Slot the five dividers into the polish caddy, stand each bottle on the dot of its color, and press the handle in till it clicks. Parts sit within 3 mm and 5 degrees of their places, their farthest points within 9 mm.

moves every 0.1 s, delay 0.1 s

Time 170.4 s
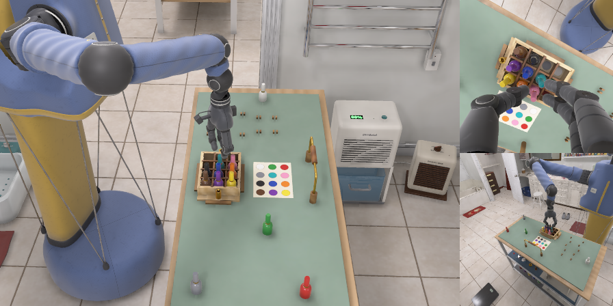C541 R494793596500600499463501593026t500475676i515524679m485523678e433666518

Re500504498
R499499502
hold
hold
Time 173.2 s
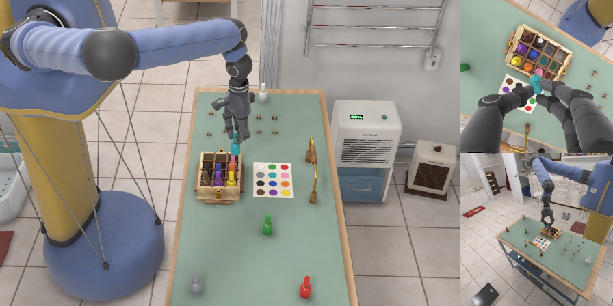C541 R509781595498600502463497593004t500486675i515515678m485509676e436660523

R546525493501500501500e528520516
R539531494501500500500e526524514
R530536496e523527511
R518535497500500499500e517525507
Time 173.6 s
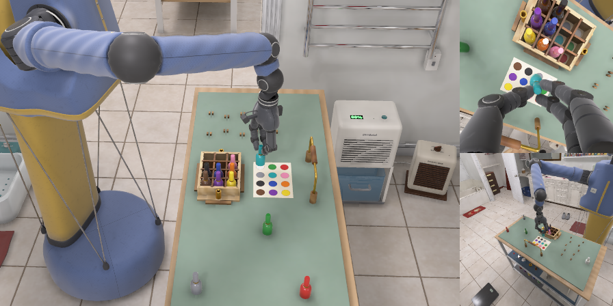C541 R530792591495600505464494593004t500486675i515515678m485509676e450670531

R508526499
R502514501500501499500
R499506501
R499500501
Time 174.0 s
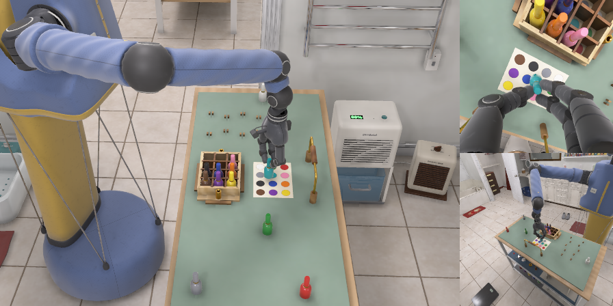C541 R534802591495600505464493593004t500486675i515515678m485509676e452675532

hold
hold
R499500501
R499502501
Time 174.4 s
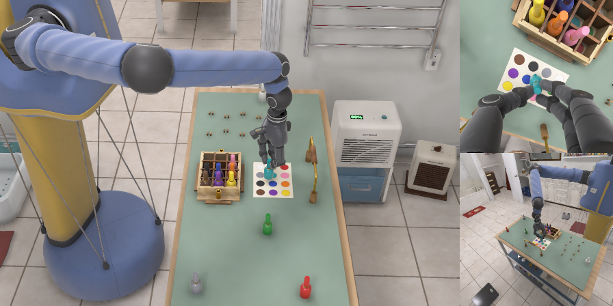C541 R534803591496600505464494593004t500486675i515515678m485509676e452675532

R499504501
R499505502
R499504502
R499503501
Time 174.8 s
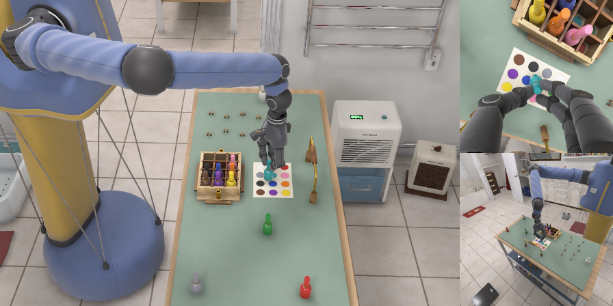C541 R534804591496600505464494593004t500486675i515515678m485509676e453676532

R500502501
hold
hold
Rt500505499i500491497
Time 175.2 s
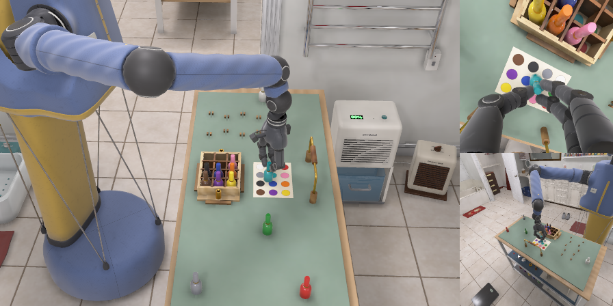C541 R534806591496600505464494593004t500486675i515515678m485509676e453677532

hold
Rt500502500i500495499
Rt500500499i500499500
R499500501t500498500i500501500m500502500
Rt500497499i500503499m500503500
Rt500496500i500504499m500505500
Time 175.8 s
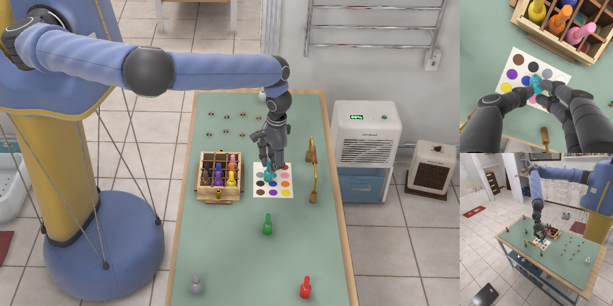C541 R534806591496600505464494593006t500485675i515516678m485510676e453677532

Rt500493500i500507500m500510501
Rt500494501m500510501
Rt500495501
Rm500505501
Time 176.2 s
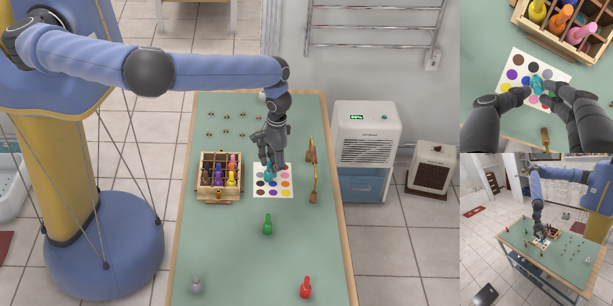C541 R534806591496600505464494593020t500478676i515522678m485518677e453677532

hold
Rt500499500
hold
R499495501
R499488501
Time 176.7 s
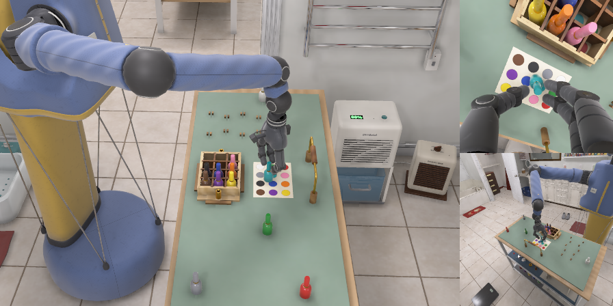C541 R534806591496600505464494593025t500476676i515524678m485523678e453677532

R492480501500499500500
R480475500499498499500
R466474499499498499500e477482484
R454478498498497499500e471483479
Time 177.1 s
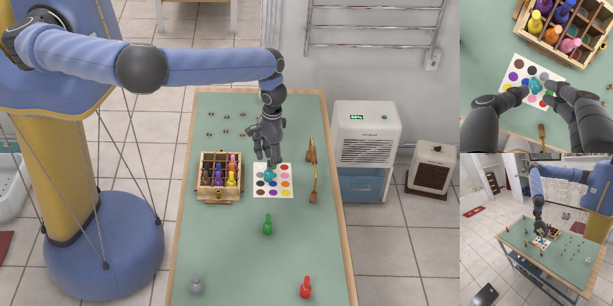C541 R529798590497600504462495593025t500475676i515524678m485523678e449673529

R448484497498496499500e468487476
R445488496498496499500e467492475
R447492496498497499500e468495476
R449498497498497500500e471498478
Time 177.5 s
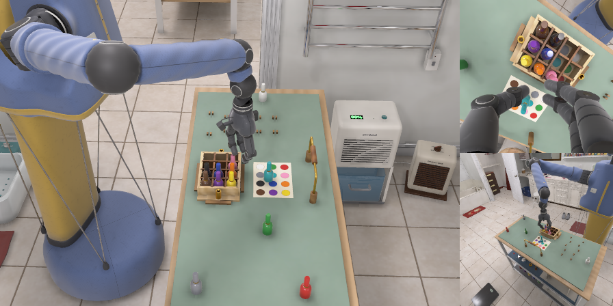C541 R507792588500600501458499591025t500475676i515524678m485523678e436666520

R459504498499498500500e479503484
R475509500
R489509501
R497505501
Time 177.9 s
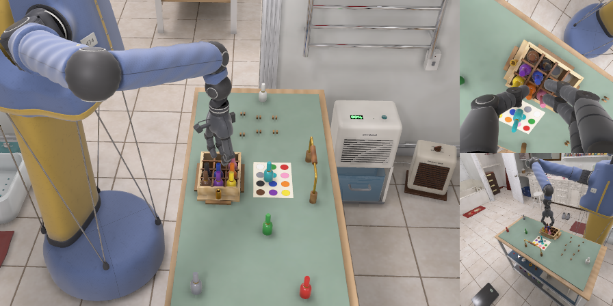C541 R493794587501600500456500590025t500475676i515524678m485523678e427666513

hold
hold
hold
hold
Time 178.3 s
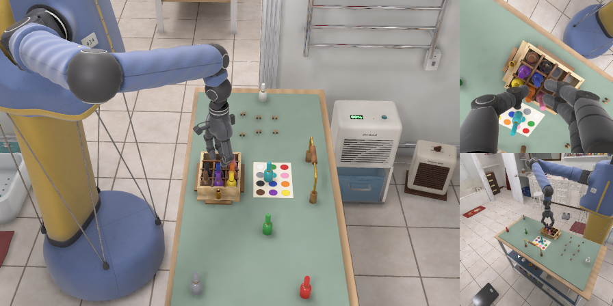C541 R493795587500600500456500590025t500475676i515524678m485523678e427667512

R499502502t500503500i500496500m500497500
R499507502t500504500m500496500
R500513502500499500500i500495500m500496500
R500516501t500504500i500495500m500496500
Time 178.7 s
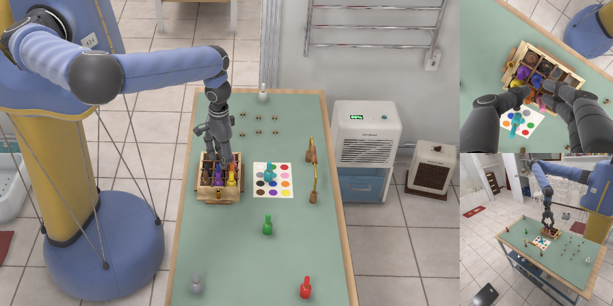C541 R493798587500600500455500589019t500479676i515520678m485520678e428669512

R500514502t500504500i500495500m500496500
R499510502t500504500i500495500m500496500
Rt500504500i500495500m500496500
Rt500501500i500499500m500499500
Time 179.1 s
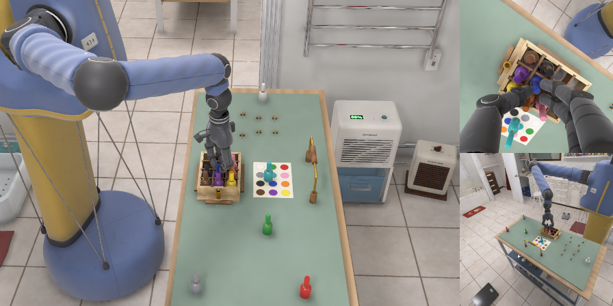C541 R493803587500600500455500589010t500483676i515515678m485516678e429672512

Rt500502499i500498499m500499499
Rt500504498i500496498m500498499
Rt500506497i500494497m500496498
R500492501e498495501
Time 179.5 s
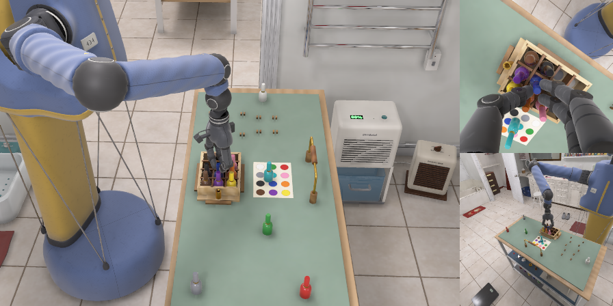C541 R493803587500600500455500589008t500484676i515515678m485514677e429672512

R500483501500498501500t500506498i500494498m500497499
R500473502502495503500
R500469502504493504500i500493498
R501479501503494503500i500492497m500499500
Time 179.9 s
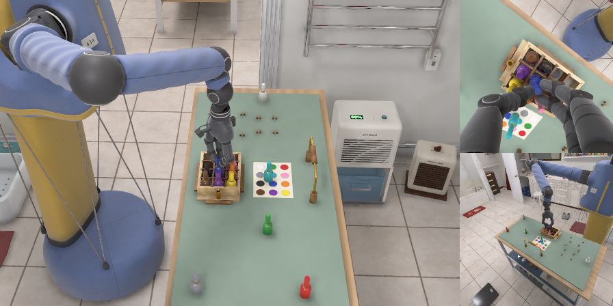C541 R493796588497600502451497587005t500486675i515515678m485510676e428669513

R501493501501497502500m500499500
hold
hold
hold
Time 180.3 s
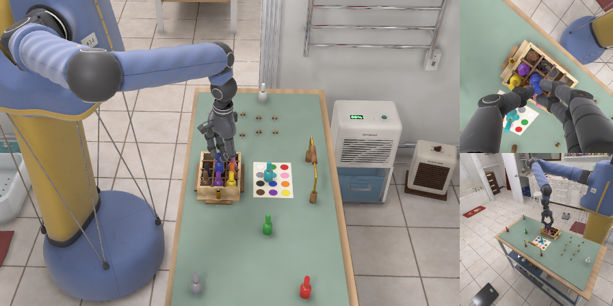C541 R494793588495600504448494585004t500486675i515515678m485510676e427667513

hold
hold
hold
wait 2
R499502501
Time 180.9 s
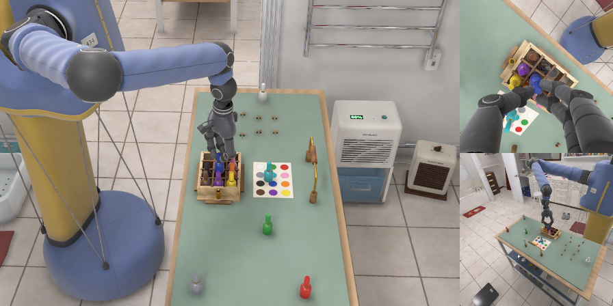C541 R494793588495600504448494585004t500486675i515515678m485510676e427667513

R499507501
R499512501501500500500
R499514501e504509500
R499515501500500500500
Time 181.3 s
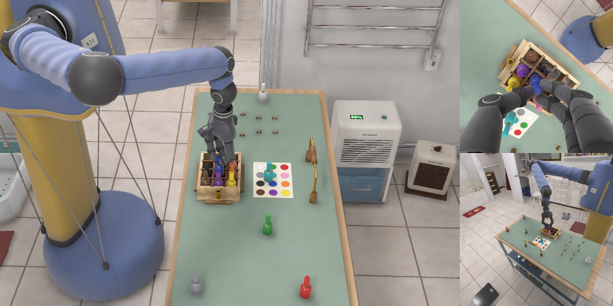C541 R493797588495600505448493585004t500486675i515515678m485510676e427669512

R500514502
R499512502
R500508501
R500503501
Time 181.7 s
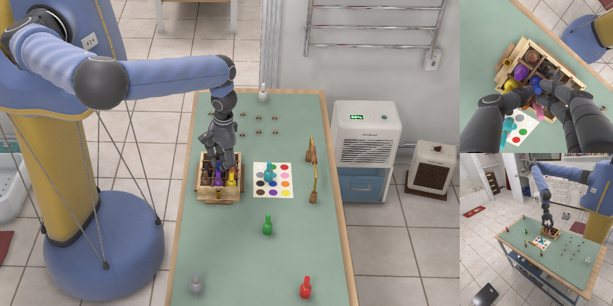C541 R493803588494600505448493585004t500486675i515515678m485510676e430672513

R499500501
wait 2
Rt500503499i500493498
Rt500501500i500498499
Rt500499500i500501500m500501500
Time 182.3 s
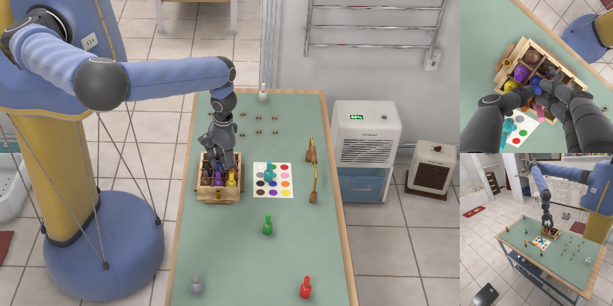C541 R493804587495600505448493585004t500486675i515515678m485510676e430673512

Rt500498500i500502500m500502500
Rt500497500i500503500m500504500
Rt500496500i500504500m500505500
Rt500492500i500506500m500509501
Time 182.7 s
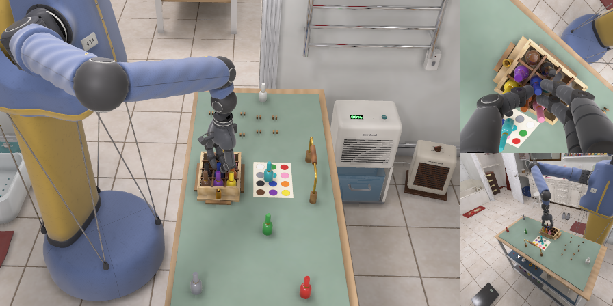C541 R493804587495600505448493585008t500483675i515517678m485511676e430673512

Rt500494501m500509502
Rt500495501m500507502
Rm500505501
Ri500501500
